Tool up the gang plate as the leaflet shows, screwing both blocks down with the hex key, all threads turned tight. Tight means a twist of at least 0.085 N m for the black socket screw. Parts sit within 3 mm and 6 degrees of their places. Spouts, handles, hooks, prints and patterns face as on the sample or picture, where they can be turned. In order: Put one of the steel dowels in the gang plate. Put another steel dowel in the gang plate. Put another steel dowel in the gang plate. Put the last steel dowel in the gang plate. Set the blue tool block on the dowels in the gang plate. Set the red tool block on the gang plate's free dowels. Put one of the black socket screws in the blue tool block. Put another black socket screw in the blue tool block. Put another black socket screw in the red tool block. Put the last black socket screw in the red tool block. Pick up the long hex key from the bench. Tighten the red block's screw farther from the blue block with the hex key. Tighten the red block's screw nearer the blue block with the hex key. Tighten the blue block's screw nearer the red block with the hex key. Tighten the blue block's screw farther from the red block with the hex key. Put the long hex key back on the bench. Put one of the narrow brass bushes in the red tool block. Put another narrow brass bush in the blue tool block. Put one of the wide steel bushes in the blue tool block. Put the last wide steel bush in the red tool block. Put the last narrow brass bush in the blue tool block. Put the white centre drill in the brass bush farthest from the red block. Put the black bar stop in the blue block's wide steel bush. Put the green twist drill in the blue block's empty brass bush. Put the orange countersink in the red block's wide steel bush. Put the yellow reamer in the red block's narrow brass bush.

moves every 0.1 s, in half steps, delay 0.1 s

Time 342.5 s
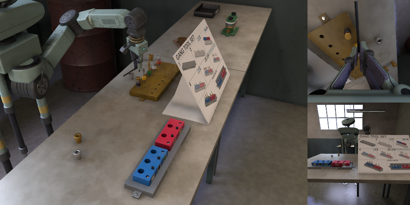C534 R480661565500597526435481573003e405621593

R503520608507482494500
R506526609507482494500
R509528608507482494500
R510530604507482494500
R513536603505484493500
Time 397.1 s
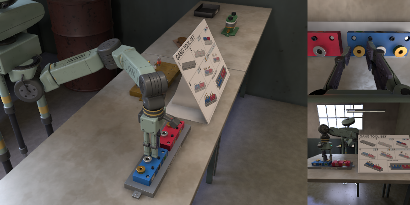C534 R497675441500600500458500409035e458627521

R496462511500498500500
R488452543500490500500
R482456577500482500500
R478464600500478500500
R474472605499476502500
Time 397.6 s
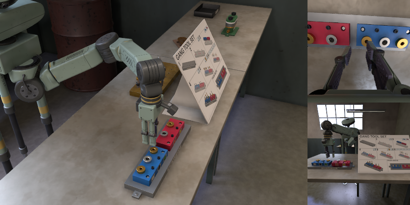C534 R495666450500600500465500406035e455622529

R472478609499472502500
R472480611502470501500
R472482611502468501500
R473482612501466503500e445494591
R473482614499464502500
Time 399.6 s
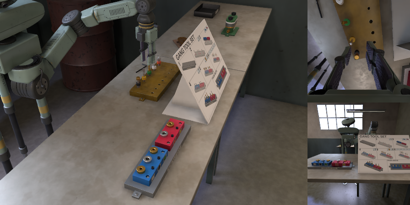C534 R490654568500600499578500438035e408621592

R530522609503474499500
R526534597503476499500
R520548572503482499500
R514554543503490499500
R508536518501496498500
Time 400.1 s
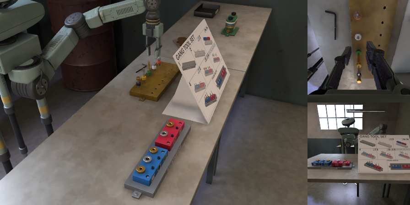C534 R497661594499600500590500457035e411625592

hold
R501500498
hold
R500504500
R500528500
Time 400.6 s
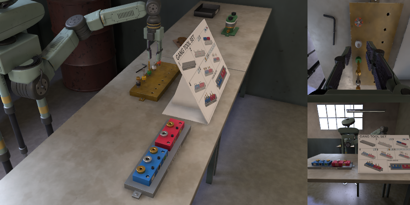C534 R498665596500600500591500459035e410627593

R498554499
R498558499
R498548499
R500526500
hold
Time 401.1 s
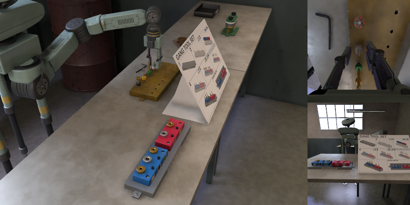C534 R498677596500600500591500459035e409632596

hold
R500500500500500500465
R500500500
hold
hold
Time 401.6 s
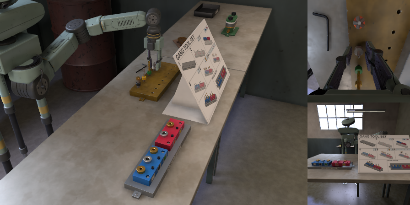C534 R498678596500600500591500459024e409632596

hold
hold
hold
hold
hold
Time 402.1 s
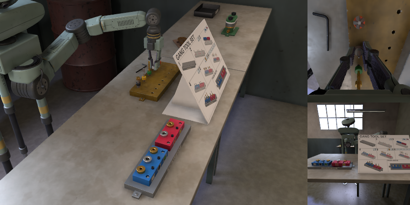C534 R498678596500600500591500459018e409632596

hold
R500482500
R500466500
R499450497
R500442496
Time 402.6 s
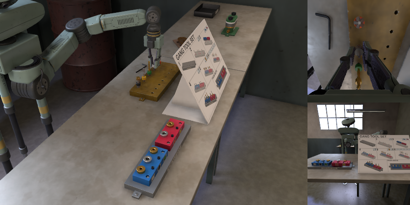C534 R498674596500600500591500459018e409631595

R499422487
R498406471
R495408449e517466478
R494420430e521482482
R493440410e520494486
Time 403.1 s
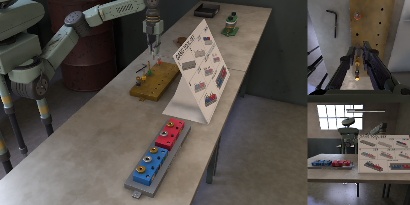C534 R497651588501600500591499459018e412621589

R492460401e518494487
R491476392e519498488
R492486390e522498487
R490492390
R491492388e528496481
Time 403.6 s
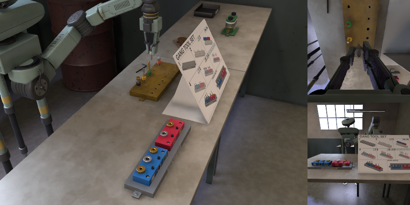C534 R495643564501600501591500459018e416620587

R491492388e534498476
R491494388
R491494388
R491494388
R493494386
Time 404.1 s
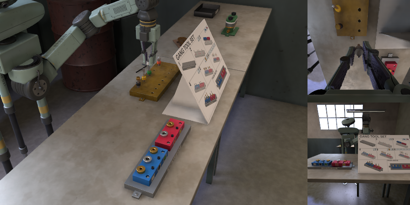C534 R492641534500600500591500459018e424618580

R492496388
R491498388
R492500390e548500445
R492502388e550504440
R494504389e545498436
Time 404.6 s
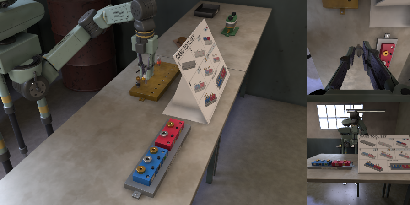C534 R489640502500600500591500459018e437614563

R494504389
R493504386
R494508389
R492510388
R494512391
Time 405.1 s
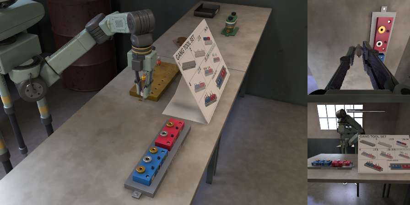C534 R488642475500600500591500459018e444611547

R496514390
R498520390
R497524392
R498530395
R500536397
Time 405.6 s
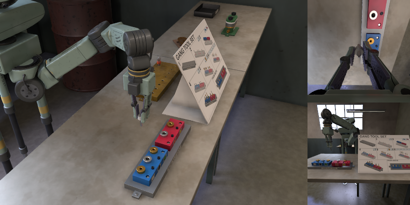C534 R486646446500600501591501459018e451612524

R502548398
R502554409
R503556435
R502554460
R502534484
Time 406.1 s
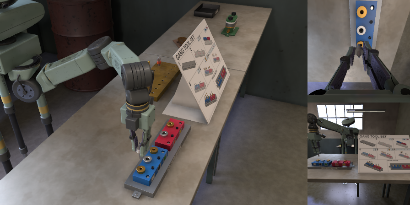C534 R486659421500600501591500459018e453618503

R501512496
hold
hold
R500504500
R500506500e504508501
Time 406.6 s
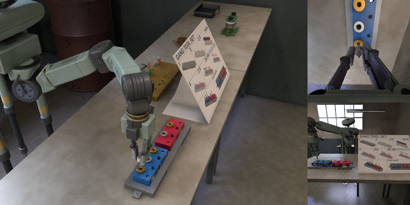C534 R486663419500600500591500459018e454620502

R500508500e506512502
R500508500e504508501
R499510502
R499510502
R500506500
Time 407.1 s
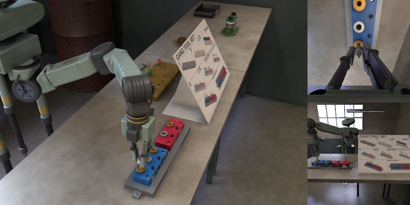C534 R486665419500600500591500459018e455622502

hold
hold
R500512500
R500520500
R500526500
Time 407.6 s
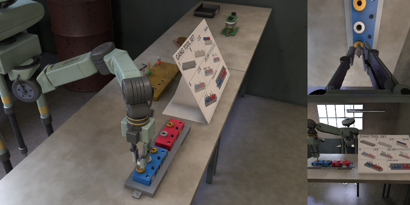C534 R486667419500600500591500459018e455622502

R500526500
R500528500
R500528500
R500526500
R500520500
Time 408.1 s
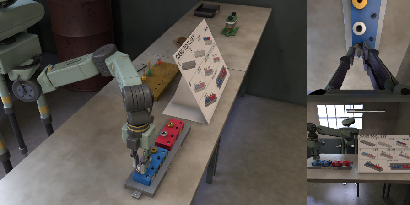C534 R486672419501600500591499459018e456625503

hold
hold
R502510501
R503502499501502503514
R503500499
R502500501500500500500
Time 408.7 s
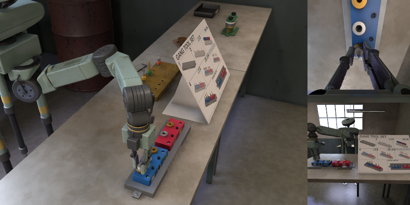C534 R486672419500600500591500458022e456625503

hold
R500498500
hold
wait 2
R500484500
R500468500
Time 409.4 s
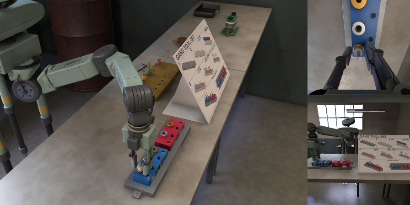C534 R487672419500600500591500458032e456625503

R500458500
R499460502
R498460516
R498460535
R496470567
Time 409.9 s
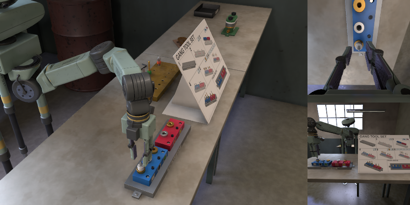C534 R486661421500600500591500459032e454619505

R496482592
R494490607
R494496609
R493500611
R494502613
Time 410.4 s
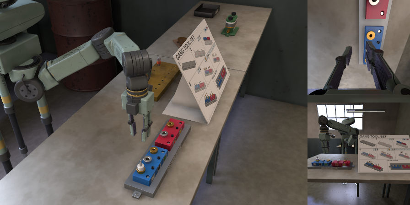C534 R485657446501600500591499459032e452616532

R494502609e476508598
R494502609e473512595
R494502609e466510592
R493502611e461510588
R494502609e458514585
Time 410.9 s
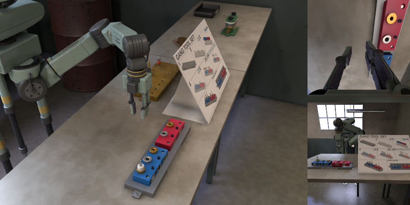C534 R484658475501600500591499458032e443618557

R494502607e456514578
R493502611e451516576
R494500609e448518570
R494500607
R494502609
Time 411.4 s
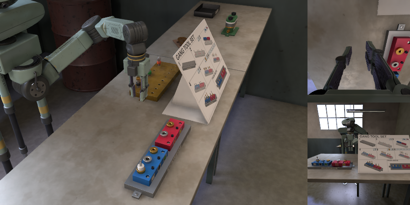C534 R482658501500600500591499459032e433621574

R494502609
R494502609
R494502607e433496543
R493504611e430492540
R493508611
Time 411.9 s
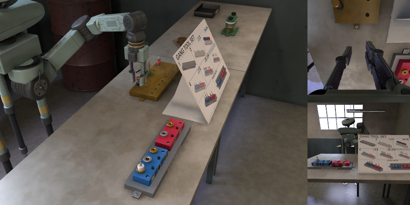C534 R481658530500600499591500458032e417625588

R495516600
R496524580e450498520
R497528559e457490512
R498518529
R500508511
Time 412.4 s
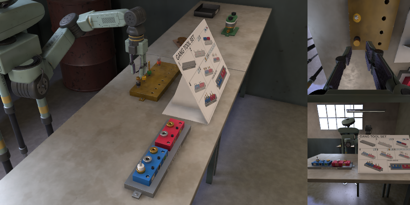C534 R479663554500600500591500458032e403626596

hold
hold
R500518500
R499538502
R499550502
